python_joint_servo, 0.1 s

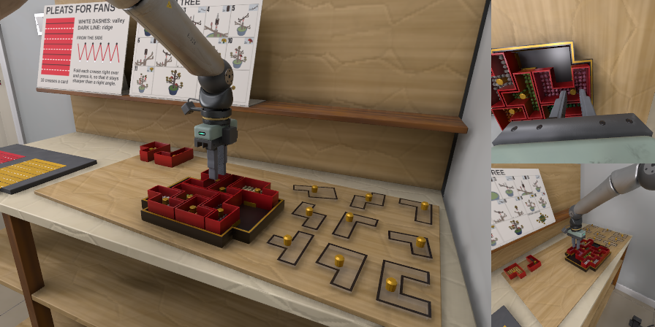R joints 30 49 19 79 -17 54 -92, 626 -198 70, 1 0 -100, 100 -9 1, 24. Torso joints 458. Base. Camera -8 -549 346, 86 38 -33, 41 -91 1
arm.servo_j([0.527, 0.851, 0.325, 1.383, -0.300, 0.949, -1.609])
arm.gripper.move(0.024)
torso.move(0.458)
base.move(0.000, 0.000, 0.000)

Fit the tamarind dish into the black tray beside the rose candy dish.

arm.servo_j([0.504, 0.834, 0.331, 1.361, -0.294, 0.989, -1.591])
